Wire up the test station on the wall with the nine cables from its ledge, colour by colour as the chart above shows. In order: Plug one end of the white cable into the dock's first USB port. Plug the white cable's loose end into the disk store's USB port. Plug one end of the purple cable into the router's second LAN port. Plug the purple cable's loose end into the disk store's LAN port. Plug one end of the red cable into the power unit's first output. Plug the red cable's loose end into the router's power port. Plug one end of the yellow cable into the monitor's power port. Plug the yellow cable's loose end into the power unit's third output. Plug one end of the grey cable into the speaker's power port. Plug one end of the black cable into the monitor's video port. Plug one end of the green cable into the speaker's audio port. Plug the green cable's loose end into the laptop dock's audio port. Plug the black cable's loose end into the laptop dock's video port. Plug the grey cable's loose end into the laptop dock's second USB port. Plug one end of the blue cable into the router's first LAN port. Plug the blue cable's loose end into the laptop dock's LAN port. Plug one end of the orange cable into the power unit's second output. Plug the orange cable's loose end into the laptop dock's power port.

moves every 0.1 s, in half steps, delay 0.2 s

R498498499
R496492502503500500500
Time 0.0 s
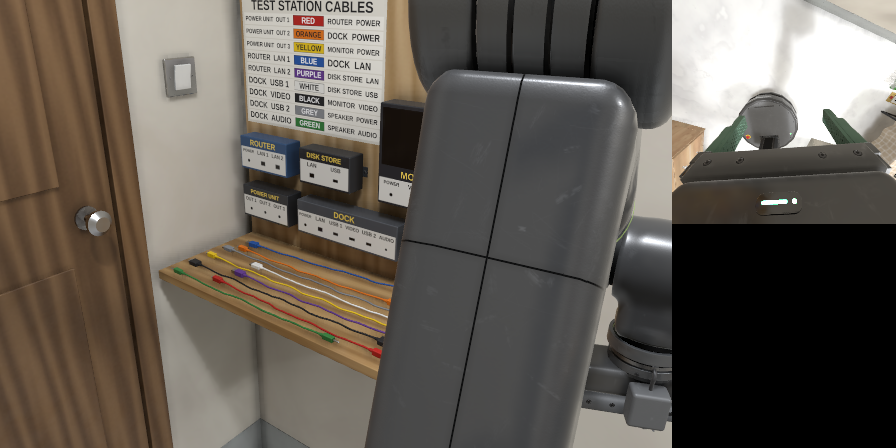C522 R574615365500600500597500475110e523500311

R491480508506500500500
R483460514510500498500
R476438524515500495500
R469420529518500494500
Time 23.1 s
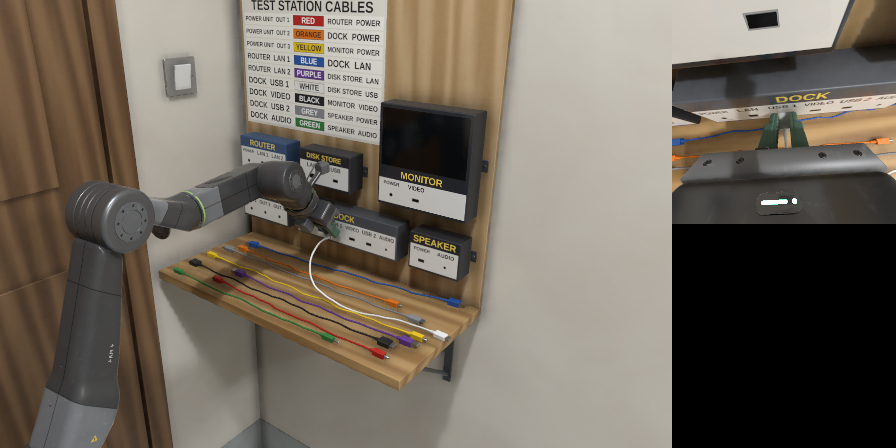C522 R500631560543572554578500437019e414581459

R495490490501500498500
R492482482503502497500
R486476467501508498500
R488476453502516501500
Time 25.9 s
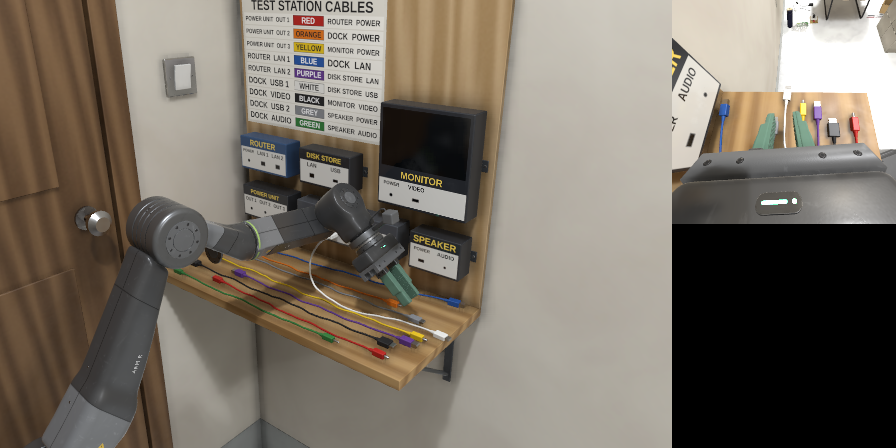C522 R542643499559571461444502418025e437593467

R527518478
R513510488
hold
hold
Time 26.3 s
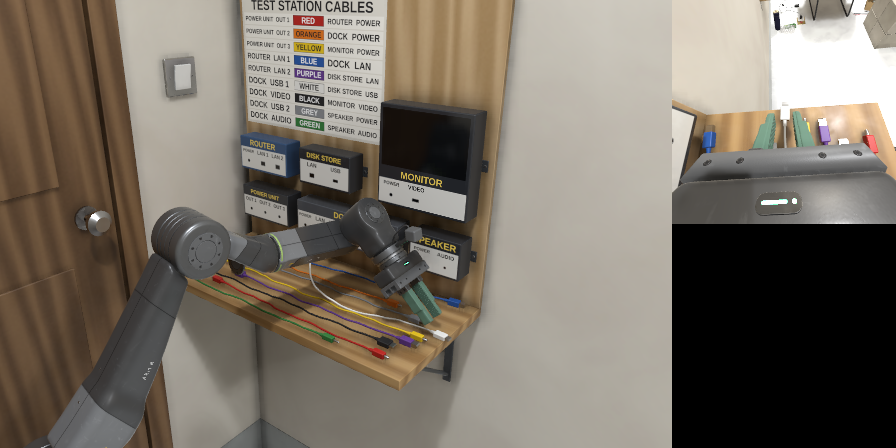C522 R550649493557571457439501421025e442596467

R498498499
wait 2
R501504498500498500500
R503508497
R504514495500496500500
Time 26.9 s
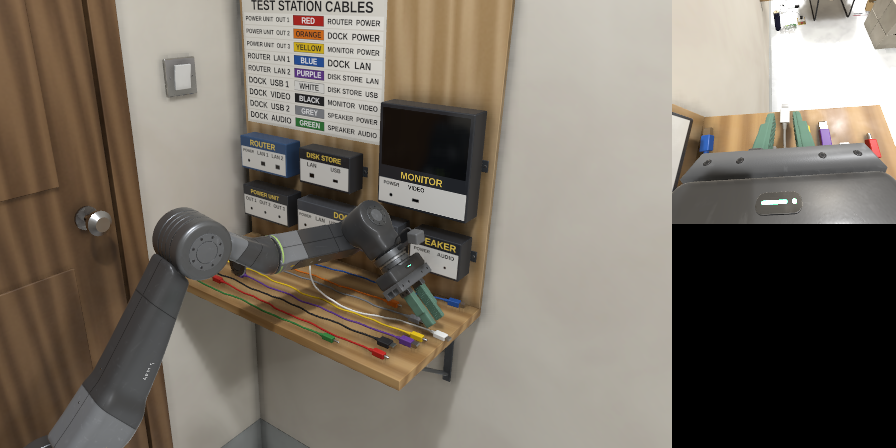C522 R550649493557570458439501420025e442596467

R505518494
R505518491499498502500
R507514492
R504508495
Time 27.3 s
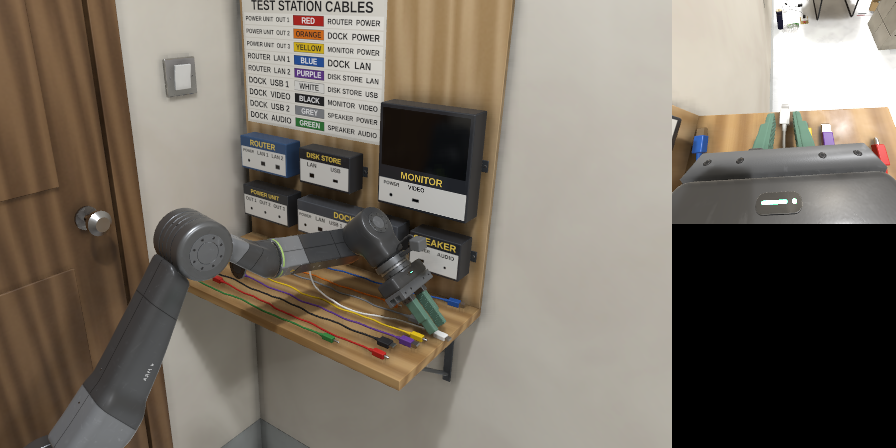C522 R552653492558571459441501419025e442596467

R501504498
hold
R498500499500500500475
hold
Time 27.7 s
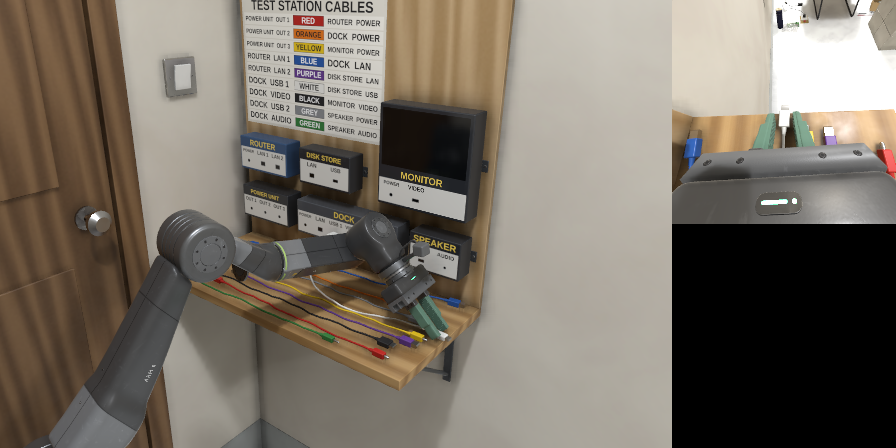C522 R553655491557571459441500419025e444597467

hold
hold
hold
hold
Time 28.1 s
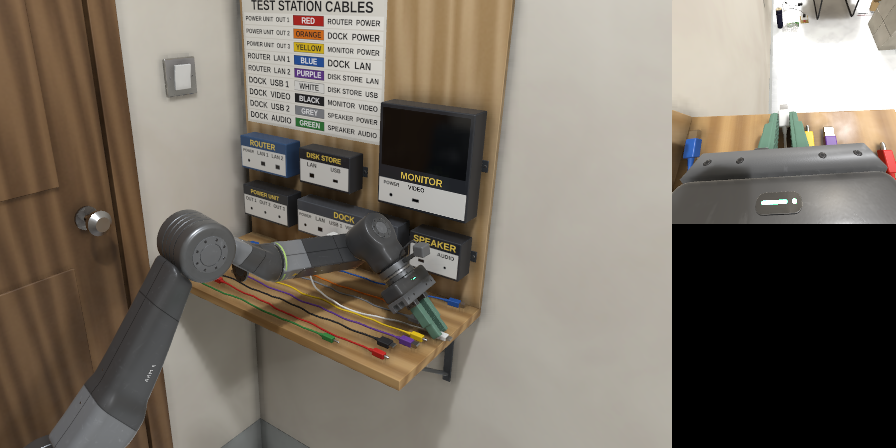C522 R553655491557571459441500419015e444597467

R493486502500498500500
R488474505500496500500
R475460513501490498500
R462450522501482498500
R450444530500472500500
R442444537500466500500
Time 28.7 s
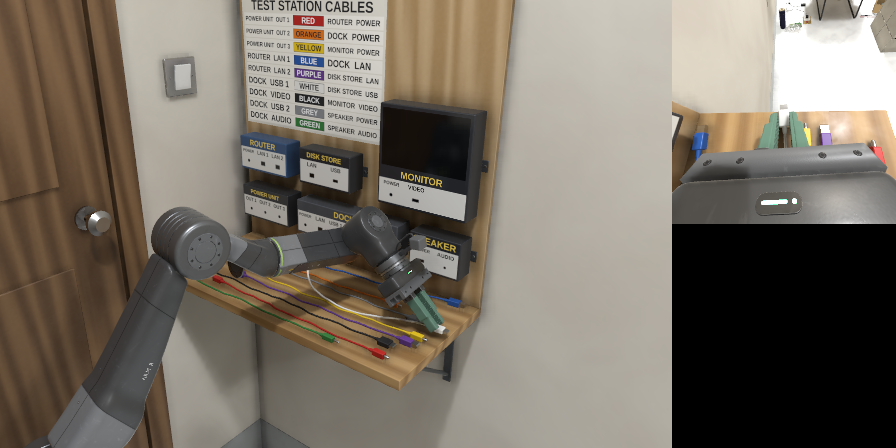C522 R550650492559571461445500417015e441594465

R436446537500464500500
R435448539500462500500
R436450537500462500500
R436450537502464501500
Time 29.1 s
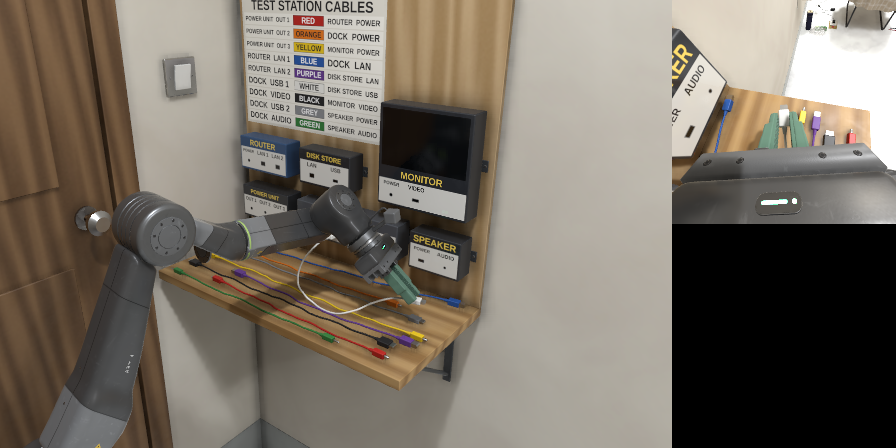C522 R539639500567570476466500406015e428586459

R436448537502464501500
R436448540500462500500
R436448540500462500500
R436450540500462500500
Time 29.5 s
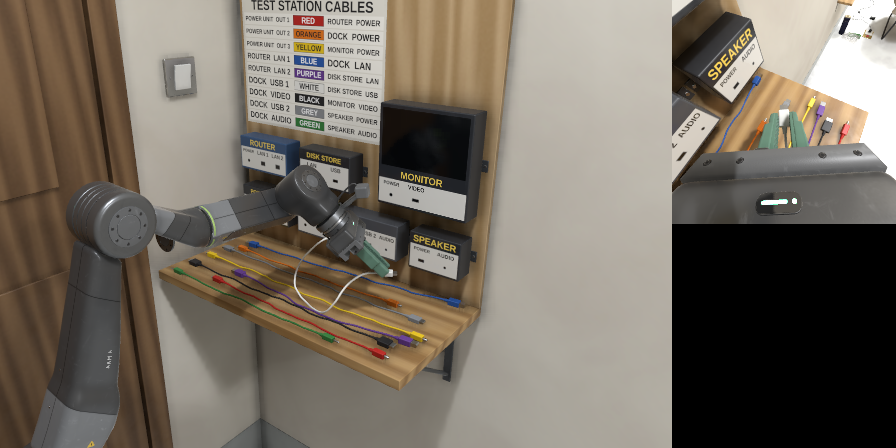C522 R525628509571570495493501400015e415579451

R436452543500464500500
R435454547500464500500
R437456548502462501500
R437456548502462501500
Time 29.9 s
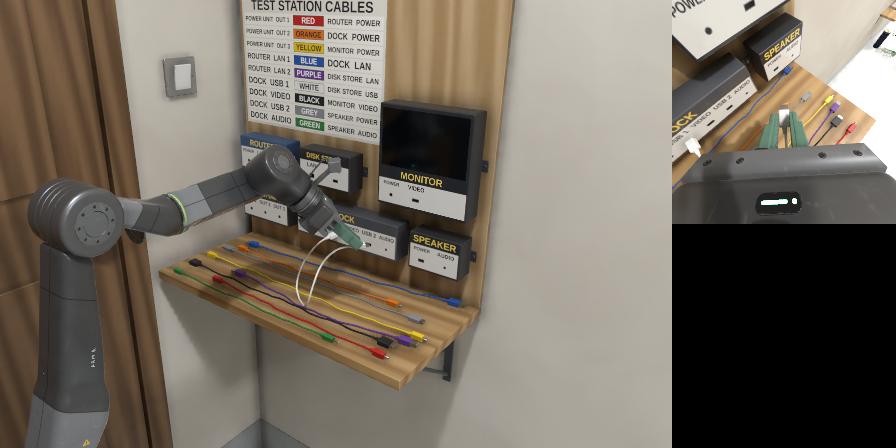C522 R510616519569570517524500403015e405575443

R437456548500462500500
R438458550500462500500
R448460553500462500500
R463466558500464500500
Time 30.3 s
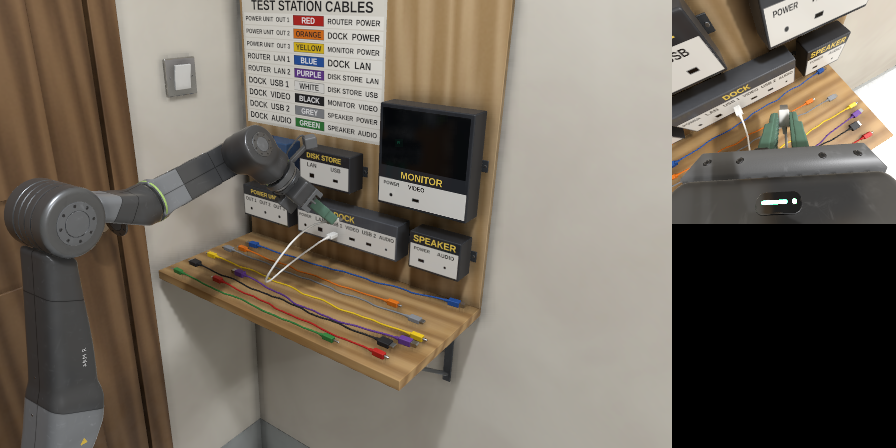C522 R496607530561570536551500414015e401574439

R488474566500464500500
R509480572500468500500
R524488566502476501500
R528492556502484501500
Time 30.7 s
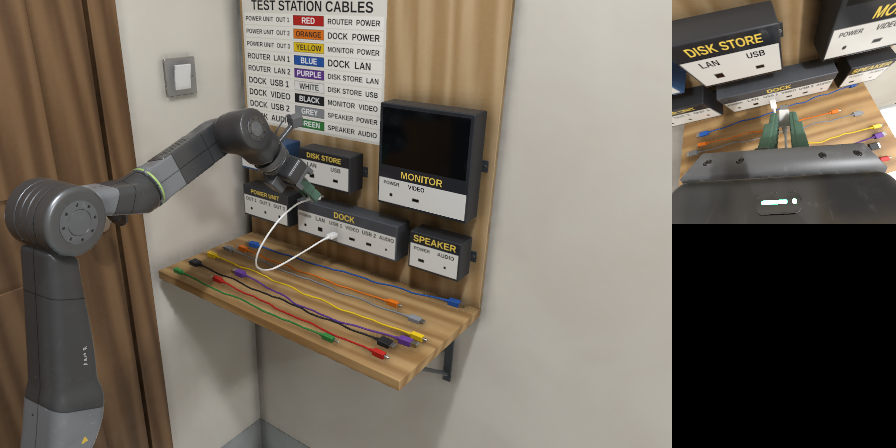C522 R490601542551570549570499428015e403575443

R522496538500492500500
R513498522
R505496507
hold
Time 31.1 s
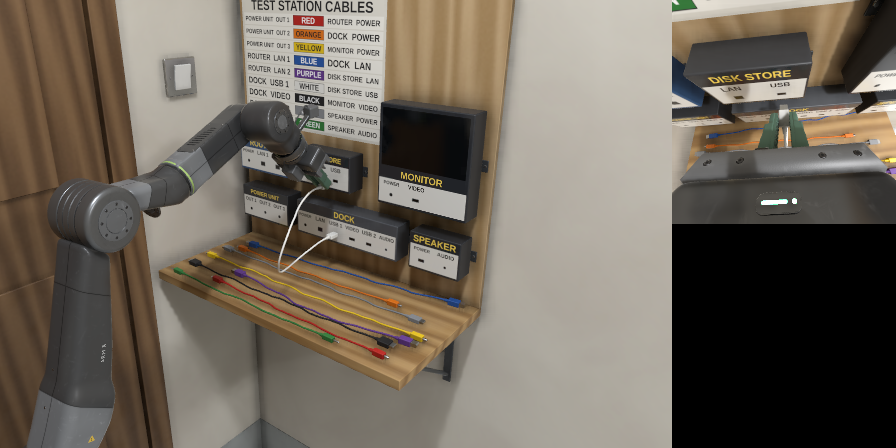C522 R495599555544571555578500438015e410579455

hold
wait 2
R502500501
R503500505
R505500507
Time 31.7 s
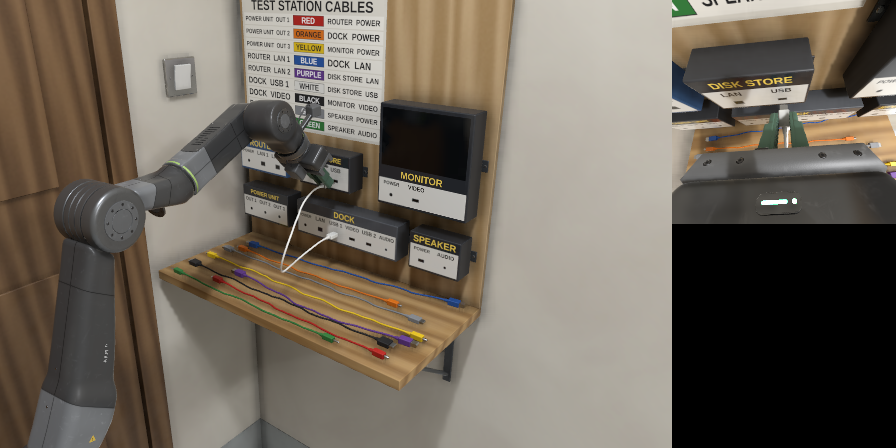C522 R496599556544571555578500438015e411580456

R505498507499498502500
R506498505
R506498505500500500500
R505498507
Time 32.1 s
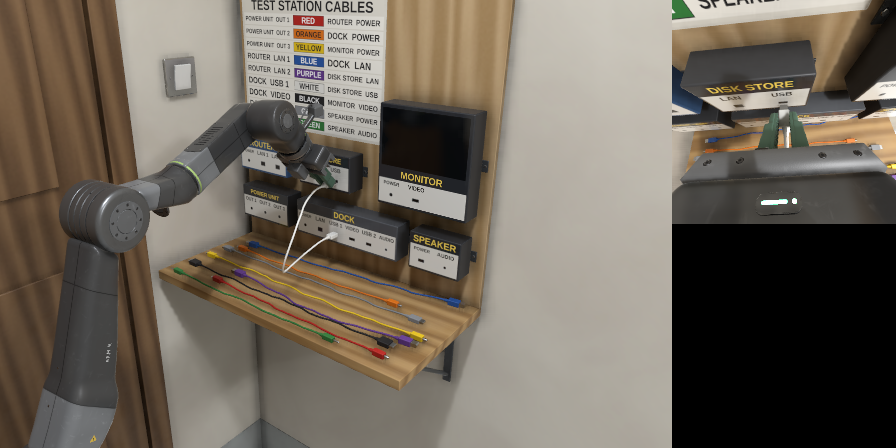C522 R497599557543571555579500438015e413581458

R508500509
R509500511
R511500512
R512500513
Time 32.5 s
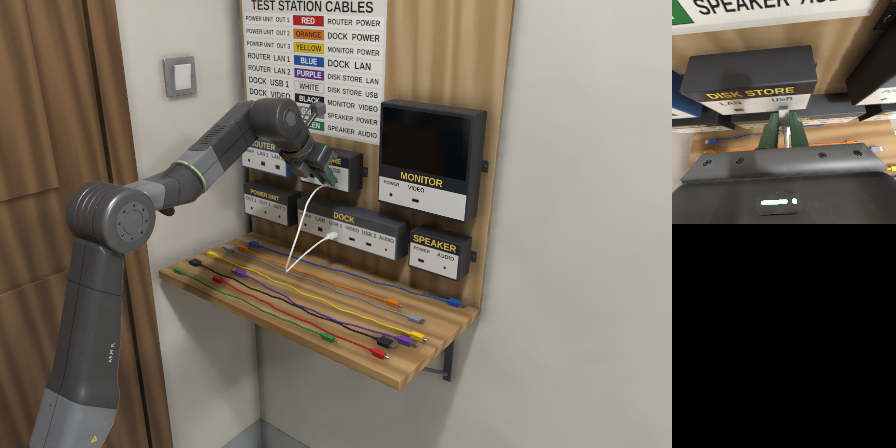C522 R498599559543572555579500439015e414582460

R514500517
R512500513
R500500500501500498500
hold
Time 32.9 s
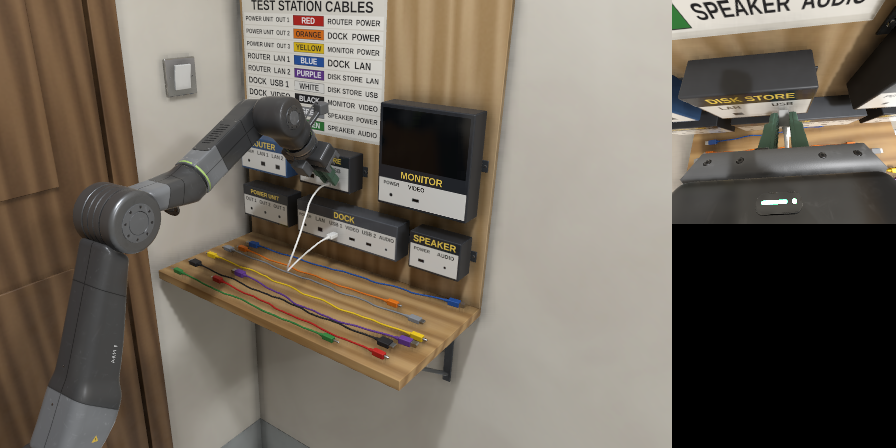C522 R499599560542573554579500439015e416583463

hold
R502500501
hold
hold
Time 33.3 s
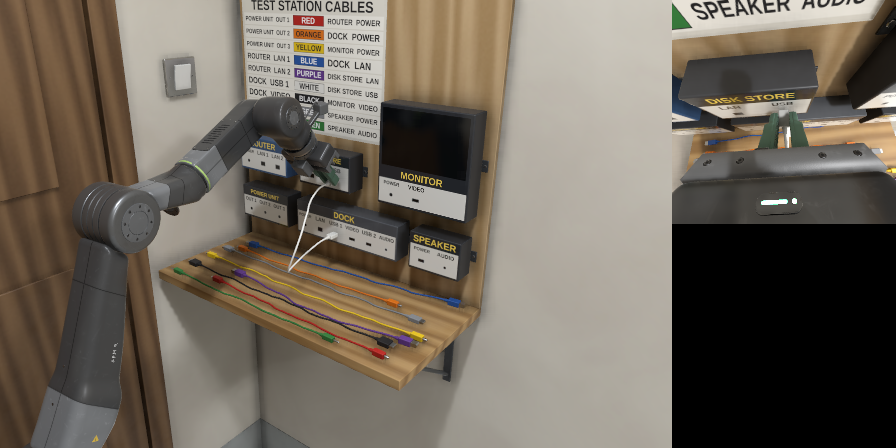C522 R499599560543572554579500439015e415583462

R498498499
hold
hold
hold
R498498499500500500514
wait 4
R495492493501500498500
